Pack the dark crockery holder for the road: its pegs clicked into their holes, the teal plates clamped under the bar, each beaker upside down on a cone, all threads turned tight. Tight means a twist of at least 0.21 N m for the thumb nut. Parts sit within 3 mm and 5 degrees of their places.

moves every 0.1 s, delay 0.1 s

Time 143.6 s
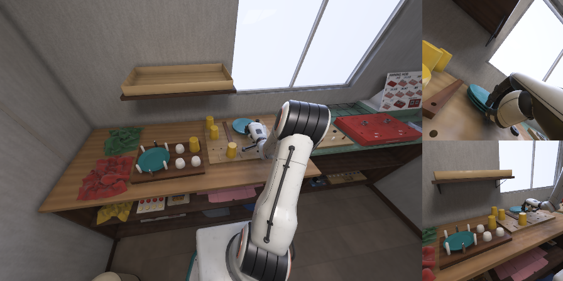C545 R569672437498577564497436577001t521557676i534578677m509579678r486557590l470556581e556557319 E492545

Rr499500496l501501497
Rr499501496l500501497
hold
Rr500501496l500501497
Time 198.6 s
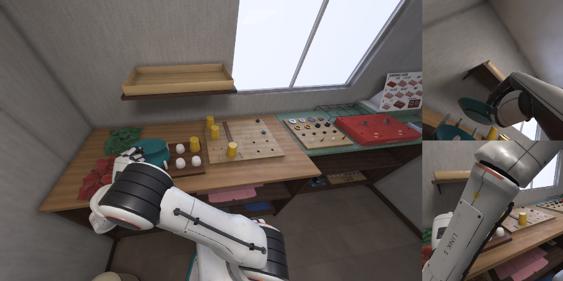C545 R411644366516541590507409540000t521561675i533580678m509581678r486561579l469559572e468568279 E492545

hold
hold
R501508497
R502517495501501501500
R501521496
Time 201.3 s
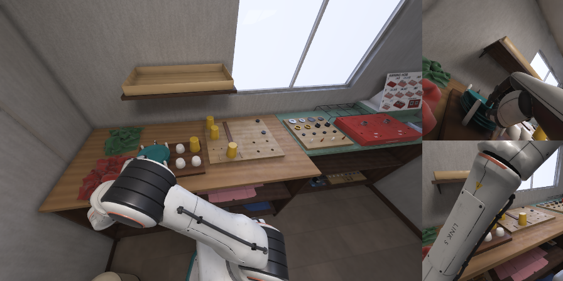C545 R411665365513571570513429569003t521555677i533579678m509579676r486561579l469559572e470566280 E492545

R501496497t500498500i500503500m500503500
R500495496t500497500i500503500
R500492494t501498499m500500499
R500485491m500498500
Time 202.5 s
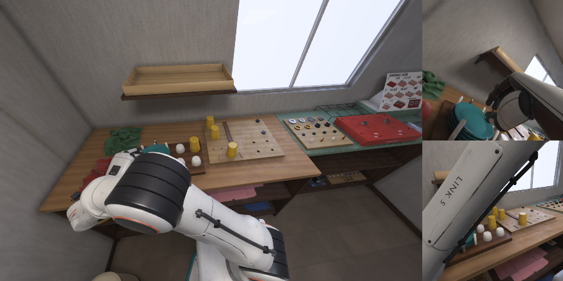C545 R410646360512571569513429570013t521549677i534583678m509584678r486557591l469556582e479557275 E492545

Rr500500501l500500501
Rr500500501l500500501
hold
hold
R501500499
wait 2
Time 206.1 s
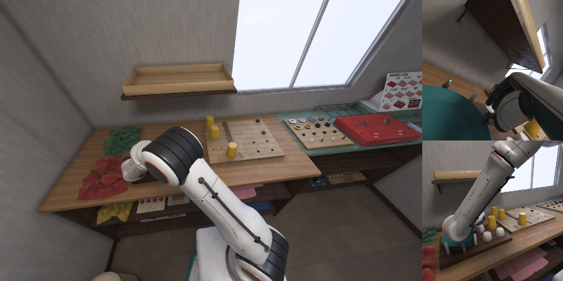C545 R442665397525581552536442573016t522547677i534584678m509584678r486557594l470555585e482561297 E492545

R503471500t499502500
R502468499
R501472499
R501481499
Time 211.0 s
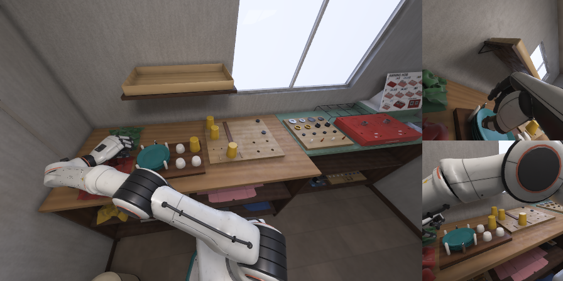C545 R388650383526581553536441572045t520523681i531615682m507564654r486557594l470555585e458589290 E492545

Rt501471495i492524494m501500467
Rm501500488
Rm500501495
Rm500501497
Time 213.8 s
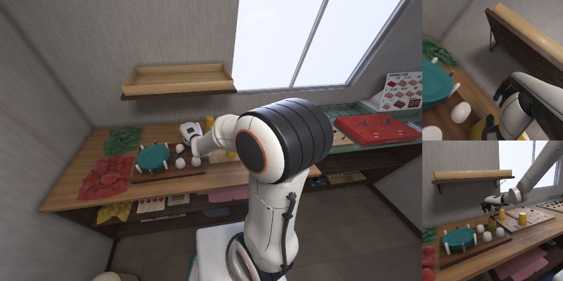C545 R468653405489588547458453578025t524534655i524599657m508562606r486557594l470555585e525539285 E492545

R527501514499495498500
R527501516500495498500
R528501519500495498500
R530502522499495498500
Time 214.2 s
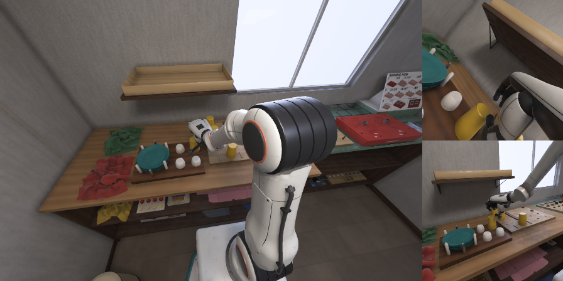C545 R480654411488588545451455574025t524534655i524599657m508562606r486557594l470555585e528539289 E492545

R532502525499495498500
R534504528500495497500
R535504530500494496500
R535505532499493496500
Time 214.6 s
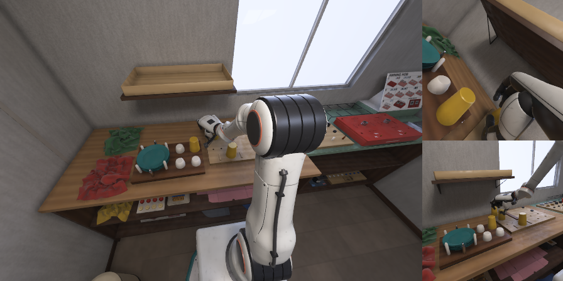C545 R494656423488589543443458571025t524534655i524599657m508562606r486557594l470555585e531542297 E492545

R536505534499492495500
R535506534499490494500
R534506532499488494500
R533507529499487493500
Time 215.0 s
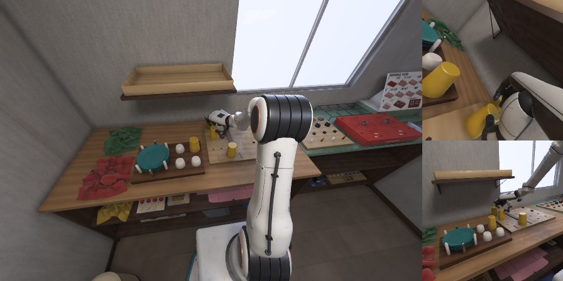C545 R509659437489591539430465562025t524534655i524599657m508562606r486557594l470555585e537548310 E492545

R530508525499485492500
R525507520498484492500
R522507515498485493500
R519507511498485493500
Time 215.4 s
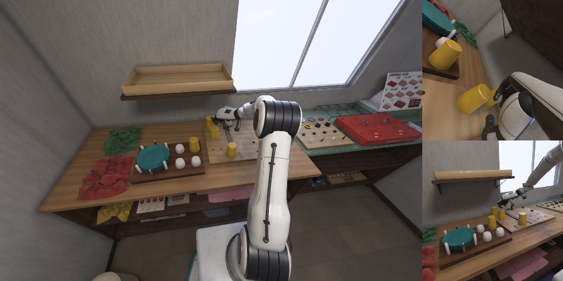C545 R521663448491594534414476545025t524534655i524599657m508562606r486557594l470555585e544559324 E492545

R516507508498484493500
R514506506498484493500
R513507505498484493500
R511508504497484493500
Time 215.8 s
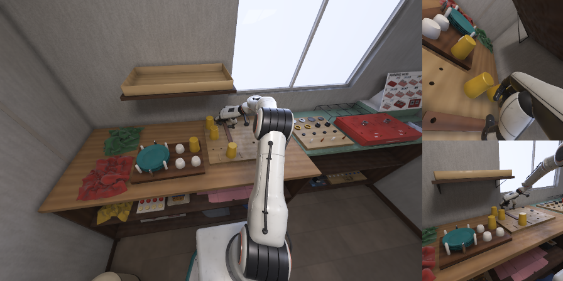C545 R529666451494596529404487523025t524534655i524599657m508562606r486557594l470555585e548570333 E492545

R510509502497484493500
R509509500497484493500
R509510499497485493500
R506511499498488495500
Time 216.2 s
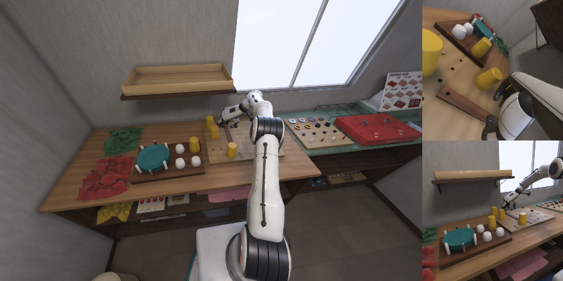C545 R533671451497597523400498499025t524534655i524599657m508562606r486557594l470555585e549584342 E492545

R504510499498492496500
R502505499499496498500
hold
hold
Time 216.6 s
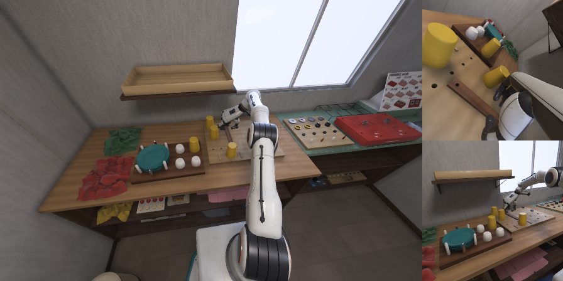C545 R535674451499598521401502488025t524534655i524599657m508562606r486557594l470555585e550594346 E492545

hold
hold
R499499498
R498499498
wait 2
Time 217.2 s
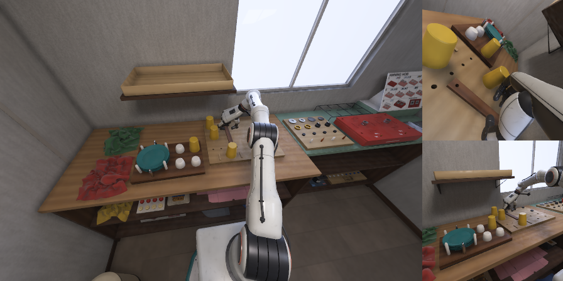C545 R535674451499598521401502489025t524534655i524599657m508562606r486557594l470555585e549594346 E492545

hold
R500509500
R500519501
R499521500
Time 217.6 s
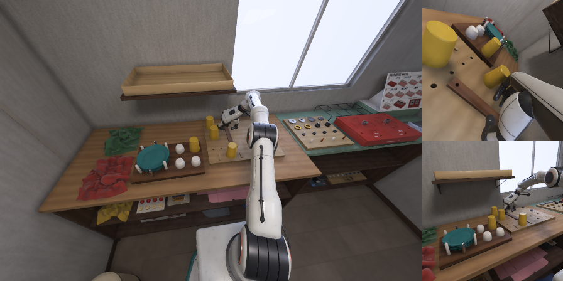C545 R535677452499598521401502489025t524534655i524599657m508562606r486557594l470555585e549595346 E492545

R499514500
R500507499
hold
Rt500500499
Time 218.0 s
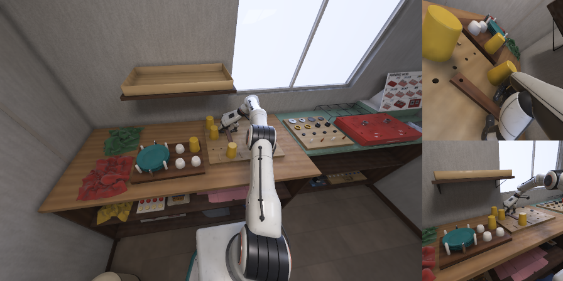C545 R534682452499598521401502489025t524534655i524599656m509562606r486557594l470555585e550598347 E492545

R500500499
Rt500504500i500497500
Rt501506500i501495500
hold
Ri501495500
Ri500495500
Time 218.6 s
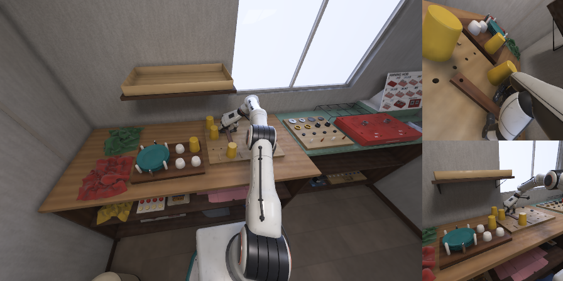C545 R534682452499598521401502489018t524539655i524595656m509562606r486557594l470555585e550598347 E492545

Rt500501500i500495500
Rt500502500i500495500
Rt500503500i501495500
Rt500499500i500499500
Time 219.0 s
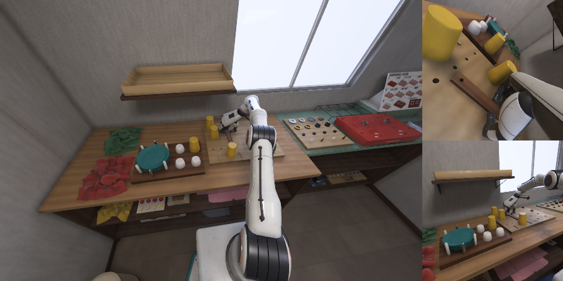C545 R534682452499598521401502489013t524541655i525590657m509561605r486557594l470555585e550598347 E492545

Rt500504498i501496498m500500498r500500498l501501498
Rt501509496i502491496m500499495r500500496l501501496
Rt501513495i502488495r500500496
Rm500500495r500500496l501501496
Rt501513496i501488495m500500495r500500496l501501496
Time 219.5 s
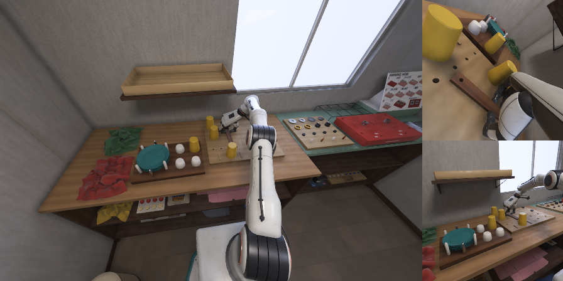C545 R534683452499598521401502489011t524542654i525588656m509560601r486557590l470556581e550598347 E492545

Rr500500496
Rm500500496r500501496l500501497
Ri502487495m501500496r499501496l500501497
R500497499
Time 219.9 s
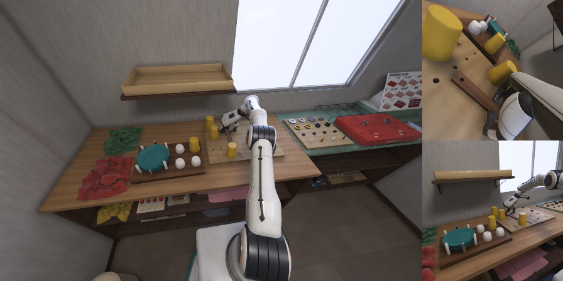C545 R535683452499598521401502489011t524543654i525588656m509561595r486558585l470558577e550598347 E492545

R500484498m500501496r499501496l500501497
R500469497
R499455492
R499452485t501512496i502489495m500502498r500502498l500501499
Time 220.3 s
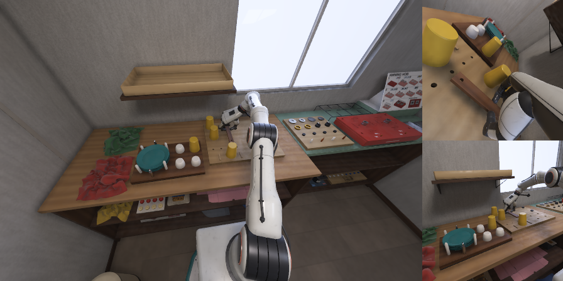C545 R534674451499598521401502489011t525543654i525588657m509562591r486558581l469559573e549595346 E492545

R497458474t501510496i502490495
R495468466499499500500t501511496i502489495r500502499
R491478459t501513495i502487494
R487488455
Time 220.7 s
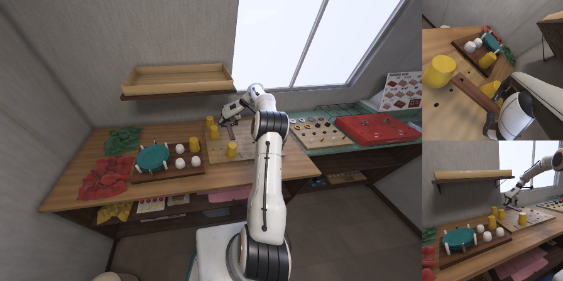C545 R533658440500598522401502488012t525543655i525588657m509564589r486560579l469560572e548575337 E492545

R481495453
R476498452
R470498455
R465498459
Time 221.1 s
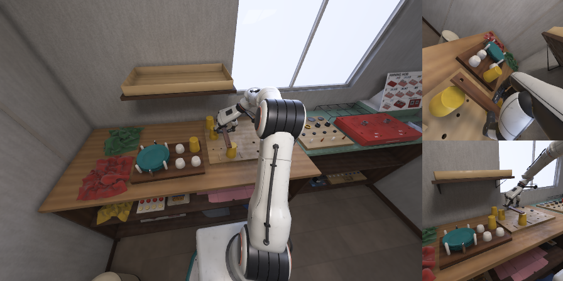C545 R524656420500598522401502488012t525543654i525588657m509564589r486560580l469560572e543557321 E492545

R460497463
R459496468
R455496471
R452496475
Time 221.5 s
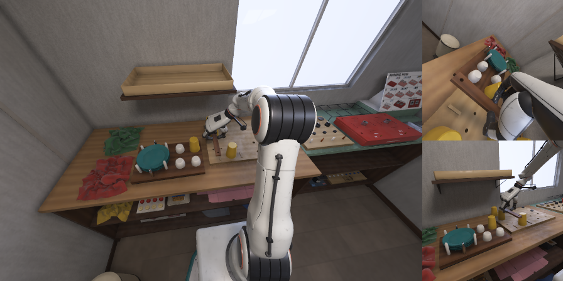C545 R506655405500598521401503488012t525543654i525588657m509564589r486560580l469560572e537547308 E492545

R451495479
R450494482500499501500
R449494487
R448495491
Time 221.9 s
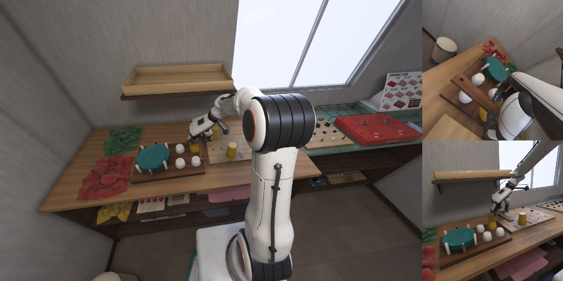C545 R484653397500598521401503487012t525543654i525588657m509564589r486560580l469560572e531544301 E492545

R448496496
R447497499
R447498501
R448499502
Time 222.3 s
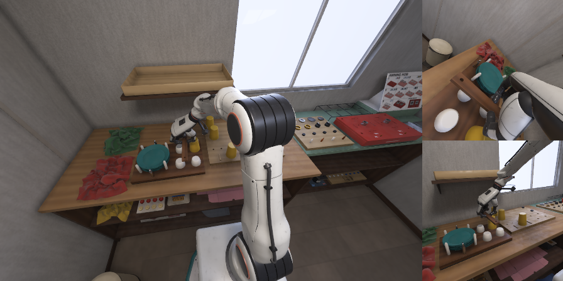C545 R461652396501598521401503487012t525543654i525588657m509564589r486560580l469560572e524545302 E492545

R447500503
R448502502
R448505497501499502500
R449509492
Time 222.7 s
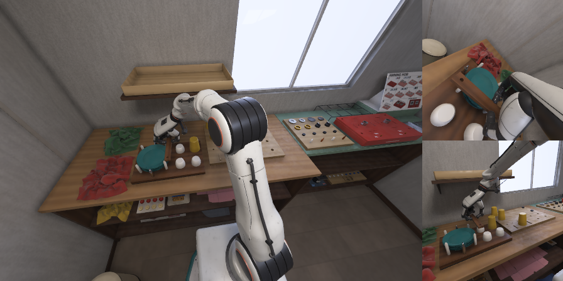C545 R438653397500598521401503487012t525543654i525588657m509564589r486560580l469560572e514549307 E492545

R453513486
R458516481
R470517481
R482516486
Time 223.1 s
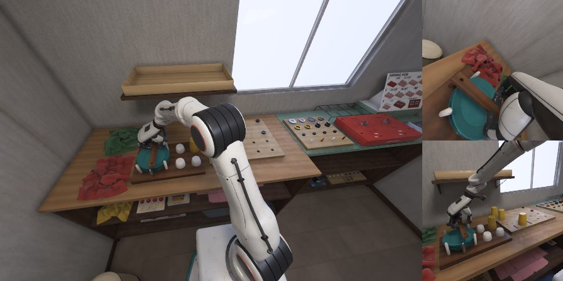C545 R418660391500598521401503486012t525543654i525588657m509564589r486560580l469560572e505554309 E492545

R493509493
R498502497
hold
Rt501509497i502490496r500501499
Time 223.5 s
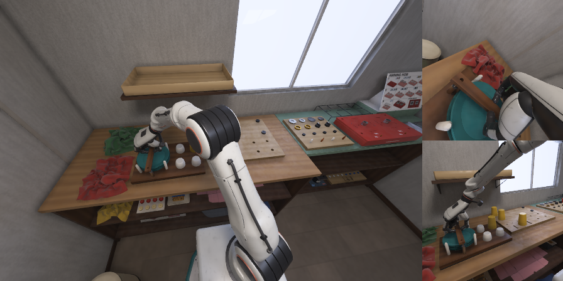C545 R414664388499598522401502486012t525543654i525588657m509564589r486560580l469560572e502555309 E492545

Rt501505498i501494497m500501499l500500499
hold
R502499500
Rt500506498l501500500
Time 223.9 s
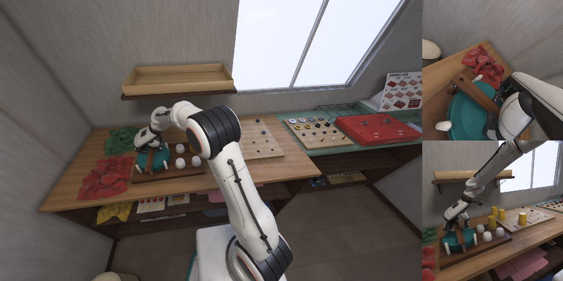C545 R414664388499598522401502486013t525542655i525588656m509565588r486561579l468560572e503555309 E492545

hold
R502498499
hold
hold
R500500499499499499500
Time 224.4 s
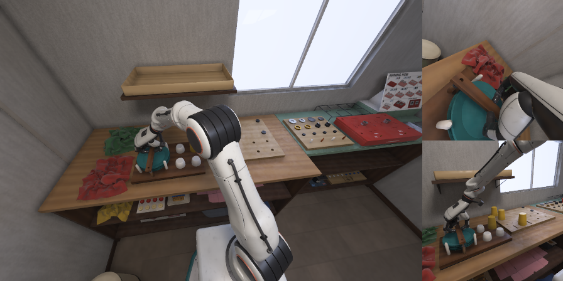C545 R415664388499598522401502486013t525542655i525588656m509565588r486561579l469560572e503555309 E492545

R500501499499498497500
R500503500499498496500
R501504499
R501504499500500499500
